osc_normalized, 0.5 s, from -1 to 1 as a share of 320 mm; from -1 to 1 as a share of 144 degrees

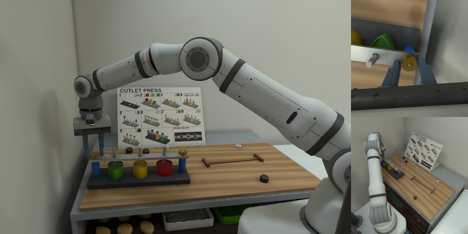R 483 567 119, 0 0 -100, -14 99 0, 34. Base. Camera -292 488 469, 93 -24 -29, -24 -97 3

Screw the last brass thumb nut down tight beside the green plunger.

[0.001, -0.002, -0.002, 0.000, 0.000, 0.007, 0.67, 0.000, 0.000, 0.000]
